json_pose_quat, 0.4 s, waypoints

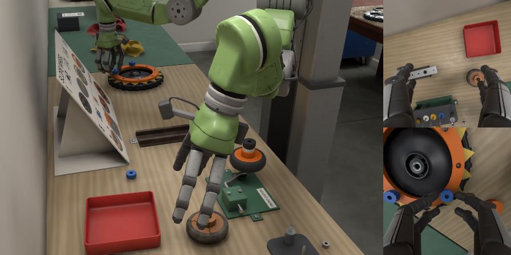R 412 -477 873, -1 0 -100, 71 71 0, 31, tips 18 -24 146, 18 23 146, -18 23 146, -18 -23 146. L 399 527 1030, 32 -1 -95, -26 -96 -8, 126, tips 18 74 147, 18 -74 147, -18 -74 147, -18 74 147. Base. Camera 556 1039 1438, -26 -84 -48, -96 29 1
{"right": {"position": [0.412, -0.477, 0.873], "rotation": [0.003, -0.383, -0.924, 0.002], "gripper": 0.031, "thumb": [0.018, -0.024, 0.146], "index": [0.018, 0.023, 0.146], "middle": [-0.018, 0.023, 0.146], "ring": [-0.018, -0.023, 0.146]}, "left": {"position": [0.399, 0.527, 1.030], "rotation": [0.019, -0.977, 0.134, -0.162], "gripper": 0.126, "thumb": [0.018, 0.074, 0.147], "index": [0.018, -0.074, 0.147], "middle": [-0.018, -0.074, 0.147], "ring": [-0.018, 0.074, 0.147]}, "base": [0.000, 0.000, 0.000]}

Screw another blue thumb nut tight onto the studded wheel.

{"right": {"position": [0.417, -0.464, 0.873], "rotation": [0.002, 0.018, -1.000, 0.003], "gripper": 0.032, "thumb": [0.018, -0.024, 0.147], "index": [0.018, 0.024, 0.146], "middle": [-0.018, 0.023, 0.147]}}
